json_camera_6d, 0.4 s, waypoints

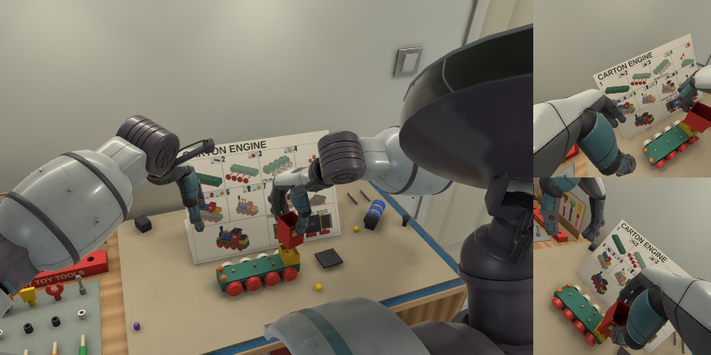R 57 99 998, -1 83 56, -56 -47 68, 45, tips 21 24 153, 34 89 154, 9 89 155. L -154 77 933, 25 85 46, 22 42 -88, 68, tips 21 -13 153, 34 -102 155, 9 -102 154. Base. Camera 822, 2 -83 -56
{"right": {"position": [0.057, 0.099, 0.998], "rotation": [-0.828, 0.307, -0.470, -0.561, -0.469, 0.682], "gripper": 0.045, "thumb": [0.021, 0.024, 0.153], "index": [0.034, 0.089, 0.154], "middle": [0.009, 0.089, 0.155]}, "left": {"position": [-0.154, 0.077, 0.933], "rotation": [0.942, -0.324, 0.084, 0.222, 0.415, -0.882], "gripper": 0.068, "thumb": [0.021, -0.013, 0.153], "index": [0.034, -0.102, 0.155], "middle": [0.009, -0.102, 0.154]}, "base": [0.000, 0.000, 0.000]}

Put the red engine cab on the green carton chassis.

{"right": {"position": [0.018, 0.123, 1.000], "rotation": [-0.923, 0.208, -0.322, -0.384, -0.521, 0.762], "gripper": 0.030, "thumb": [0.021, 0.032, 0.152], "index": [0.034, 0.085, 0.154], "middle": [0.009, 0.085, 0.154]}, "left": {"position": [-0.164, 0.074, 0.927], "rotation": [0.941, -0.329, 0.078, 0.216, 0.408, -0.887], "gripper": 0.068, "thumb": [0.021, -0.013, 0.153], "index": [0.034, -0.102, 0.155], "middle": [0.009, -0.102, 0.154]}, "base": [0.000, 0.000, 0.000]}
